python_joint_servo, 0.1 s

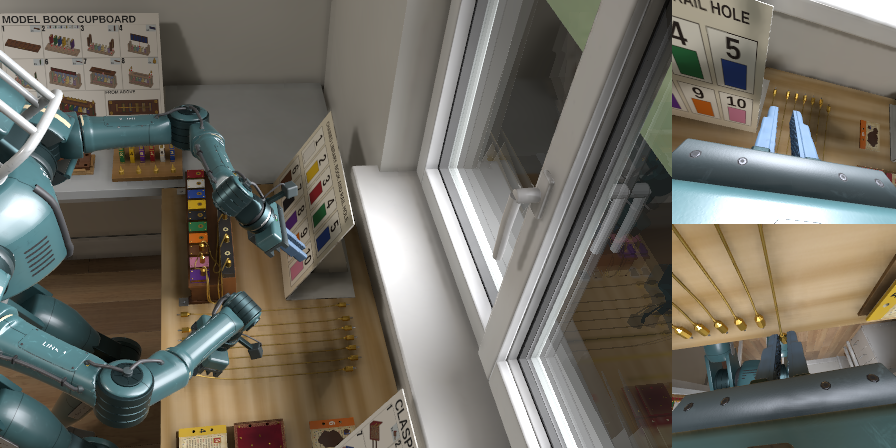R joints 83 25 -102 84 -70 97 -136, 387 -120 43, -53 -11 -84, 24 -97 -3, 10. L joints 86 22 -78 92 47 -90 -105, 600 79 208, 64 10 -76, 17 -99 1, 17. Torso joints 297. Base. Camera 591 -1016 1349, 5 72 -69, 100 1 8
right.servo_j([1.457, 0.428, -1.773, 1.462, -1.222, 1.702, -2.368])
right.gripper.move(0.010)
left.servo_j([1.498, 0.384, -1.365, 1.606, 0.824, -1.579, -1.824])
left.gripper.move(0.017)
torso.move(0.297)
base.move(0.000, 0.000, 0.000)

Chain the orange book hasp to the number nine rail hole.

right.servo_j([1.533, 0.580, -1.748, 1.832, -1.400, 1.531, -2.257])
right.gripper.move(0.000)
left.servo_j([1.477, 0.300, -1.394, 1.551, 0.777, -1.566, -1.783])
